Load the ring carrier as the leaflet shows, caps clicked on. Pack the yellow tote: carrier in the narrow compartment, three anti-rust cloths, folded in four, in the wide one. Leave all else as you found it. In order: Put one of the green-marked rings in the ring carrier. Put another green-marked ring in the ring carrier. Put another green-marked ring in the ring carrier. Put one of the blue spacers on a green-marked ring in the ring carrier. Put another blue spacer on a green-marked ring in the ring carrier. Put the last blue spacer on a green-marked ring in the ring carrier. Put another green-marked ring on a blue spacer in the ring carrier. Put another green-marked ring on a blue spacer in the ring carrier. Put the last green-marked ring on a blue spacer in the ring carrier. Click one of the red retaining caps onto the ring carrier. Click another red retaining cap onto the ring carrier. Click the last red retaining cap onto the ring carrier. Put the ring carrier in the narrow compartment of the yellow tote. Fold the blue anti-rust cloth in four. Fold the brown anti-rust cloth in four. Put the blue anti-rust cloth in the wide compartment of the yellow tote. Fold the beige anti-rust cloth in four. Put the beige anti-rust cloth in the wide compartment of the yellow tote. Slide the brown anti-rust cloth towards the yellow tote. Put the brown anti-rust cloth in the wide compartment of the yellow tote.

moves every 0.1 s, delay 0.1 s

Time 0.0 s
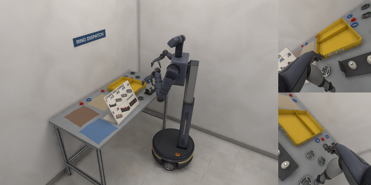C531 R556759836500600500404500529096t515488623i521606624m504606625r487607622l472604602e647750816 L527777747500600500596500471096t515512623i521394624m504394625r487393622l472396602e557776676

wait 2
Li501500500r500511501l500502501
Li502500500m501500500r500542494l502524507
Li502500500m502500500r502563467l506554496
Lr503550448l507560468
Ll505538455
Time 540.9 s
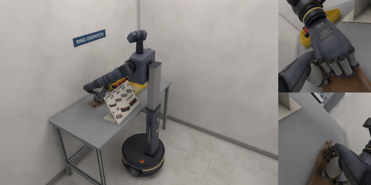C531 R395813711489599508434499425041t515519624i521577626m504572625r487571622l472574609e471733773 L381813724502600498433500425041t515483624i521427625m504427625r488428622l472427609e404725659

R501506503t500504500i501494500m500495500r500494500l500495500 Lt501495500i500504500m500504500r500506500l500505500
Rt500504500i501493500m500495500r500494500l500495500 Lt501495500i500504500m500504501r500506500l500505500
Rt500504500i500493499m500495500r500494500l500495500 L500504500t500495500i500504500m500504501r500506500l500505500
R502506503t500505500i500492499m500494500r500494499l500495500 Lt500495500i500504500m500504500r500506500l500505500
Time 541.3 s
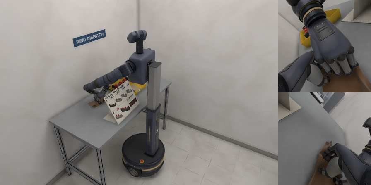C531 R394813711488599508434498425032t515523624i521575626m504566626r487564622l472568609e471733773 L381813724502600498433500425032t515479624i521432625m504432625r488436622l472434609e404725659

Rt500505500i500492499m500494500r500494499l500495500 Lt500495500i500504500m500504500r500506500l500505500
Rt500505500m500494500r500494500l500495500 Lt500494500i500504500m500504500r500506500l500505500
Rt501505500i500495500m500494500l500495500 Lt500494500i500504500m500504500r500506499l500505500
R501505502t501505500i500495500m500494500r500495500l500495500 Lt500494499i500504500m500504500r500506499l501505500
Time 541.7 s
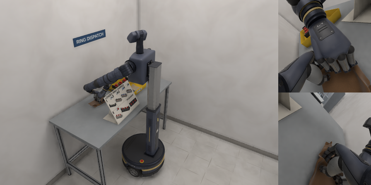C531 R395813711489599508434499425020t514528624i521569625m504559626r487556622l472562609e471733773 L381813724502600498433500425023t515475625i521437625m504437625r487443622l472440609e404725659

Rt501505500i500495500m500494500r500494500l501495500 L501503499t500493499i500504500m500504500r500506500l501505500
Rt500505500i500494500m500494500r500494500l501495500 Lt500493500i500505500m500504500r500505500l500505500
Rt500506500i500494500m500493499l500495500 Li500505500m500504500r500504500l500505500
Rt500507500i500494500l500495500 L500504499t500495500i500505500m500504500l500505500
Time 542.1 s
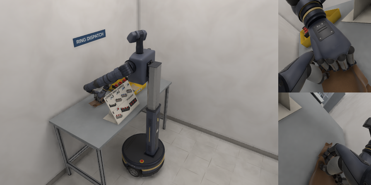C531 R394813711489599508434499425011t515533625i521565626m504553626r487549622l473555609e471733773 L381813724502600498433500425012t515469624i521442625m504442625r487450622l472446609e404725659

Rt500508499i501493499m500497498l500495500 Lt500493500i500506500m500504501
Rt500503499i501493499 L500504500t500492499i500507499m500504500r500501500
Ri500494500 Lt500494499i500508498m500505500
Ri500495500 Lt500498499i500507498m500506500
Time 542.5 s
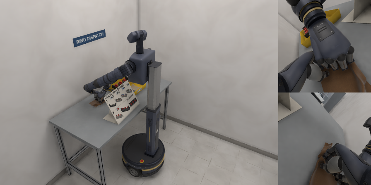C531 R395813711489599509434499425005t515535625i521557625m503553627r487548622l472549609e471733773 L381813724502600498433500425004t515465625i521446626m504447626r487453622l472451609e404725659

Ri500494500 Li500505499
Ri500494499 Lt501489497i499505498m500501499
Ri500493498 Lt502475491i499512495m501503497
Rt501517495i499493497m501495498 Lt504464483i498518491m501507495
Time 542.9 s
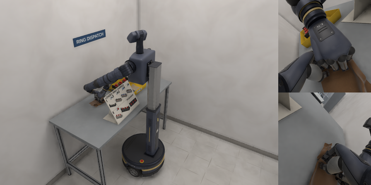C531 R395813711489599509434499425003t515534625i521552626m504551626r487548622l472549609e471733773 L381813724503600498433500425001t515466625i521449626m504451625r487453622l472451609e404725659

Rt503529488i498487494m501492496 Lt505462481i498520490m501509495
Rt505539481i498482491m501490494
hold
hold
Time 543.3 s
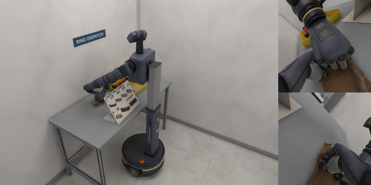C531 R395813711489599509434499425000t514536625i520551625m504551625r487548622l472549609e471733773 L381813724502600498433500425000t515463625i521448626m505448625r487453622l472451609e404725659

Rm501489495
Ri499481491
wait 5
R501504501 L499502499
R501503501 L499501499
R501501501 L499499499
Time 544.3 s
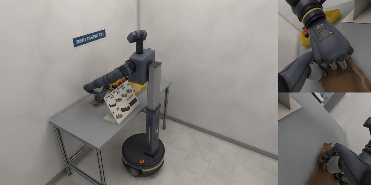C531 R394813712489599509434499425000t515537625i521551626m505551626r487548622l472549609e471733773 L381813724503600498433500425000t515462625i521448626m505448626r487453622l472451609e404725658

R501498501 L499496499
R501494500 L499492500
R501490500t504533484i498482492m500490495 L500489500
R501487500t503526489i498486494m500492496 L501487500
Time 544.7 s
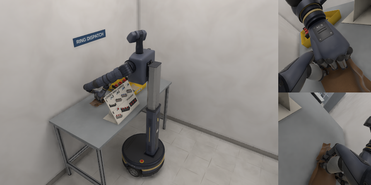C531 R395811712489599509434500425000t515537625i521551626m505551626r487548622l472549609e471733774 L381811724503600498433500426000t515462624i521448626m505448626r487453622l472451609e403724656

R502486499t502518493i499490496m500494497 L500485500
R502484499i500489496 L500483500
R502482499 L501482499
R502480498 L501480499
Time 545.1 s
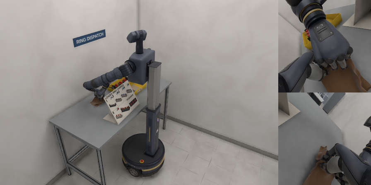C531 R395804712489599509434500425000t516537625i521552626m505551626r487548622l472549609e471731776 L382804724502600498433500425000t515462624i521448626m505448626r487453622l472451609e400721652

R502480498 L501479499
R502483498 L502482499e493488491
R502487499 L501486499
R501491500 L500490499
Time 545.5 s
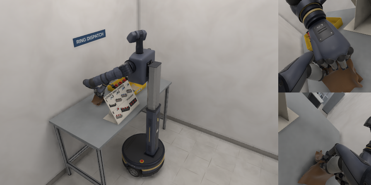C531 R396796711489599509434500425000t516537625i522551626m505551626r487548622l472549609e471728779 L382796723502600498433500426000t515462624i521448626m505448626r487453622l472451609e397716647

R500494500 L500493500
R500497500
hold
hold
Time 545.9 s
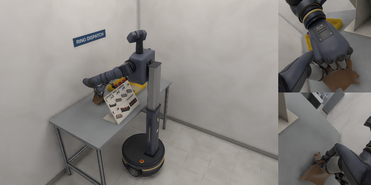C531 R396794711490599509434500425000t516537625i522551626m505551626r487548622l472549609e470727780 L382794723502600498433500425000t515462624i521448626m505448626r487453622l472451609e396714645

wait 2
R501499500 L500498500
R501497500 L500496500500499500500
R501494500500499500500 L500494500
R502491500 L501492500
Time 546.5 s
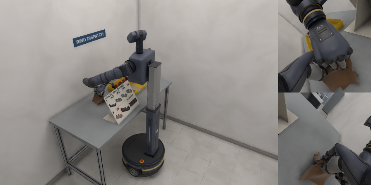C531 R396793711490599509434500425000t516537625i522551626m505551626r487548622l472549609e470727781 L382793723503600498434500425000t515462624i521448626m505448626r487453622l472451609e396714645

R502488500500499500500 L501488500500499500500
R502486501 L501486501
R502485501500499500500 L501484501500499500500
R502485501e497490506 L501484500500498500500
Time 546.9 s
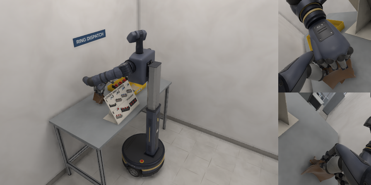C531 R397788711489599509435500424000t516537625i522551626m505551626r487548622l472549609e470725782 L383788723503600498435500424000t515462624i521448626m505448626r487453622l472451609e395712643

R502485501500499500500 L501485500
R502486501500498500500 L500486500500499500500
R502488500 L500487500500499500500e496490498
R501490500 L501490500
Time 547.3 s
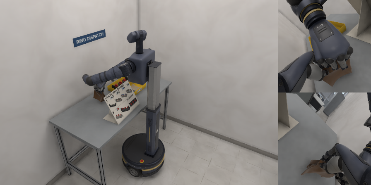C531 R397782712489599509437500423000t516537625i522551626m505551626r487548622l472549609e470721785 L383781723503600498437500423000t515462624i521448626m505448626r487453622l472451609e393708640

R501493500t501522492i498488495m500493497 L501493501
R501496501t501521492i498489495m500494497 L500496500
R501498501t501519493i499490496 L500497500
Ri499490496 L500499500500499500500
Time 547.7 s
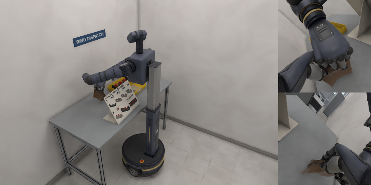C531 R397779712489599509437500422000t516537625i521552626m504551626r487548622l472549609e469719786 L383779723503600498437500423000t515462624i521448626m505448626r487453622l472451609e393706639

hold
hold
Rt502522492i499488495m500493497
Rt501519493i499489496m500494497
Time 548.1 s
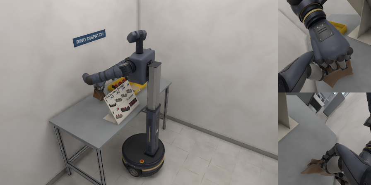C531 R397779712489599509437500422000t516537625i521552626m504550626r487548622l472549609e470719786 L383779723503600498437500422000t515462624i521448626m505448626r487453622l472451609e393706639

hold
hold
hold
hold
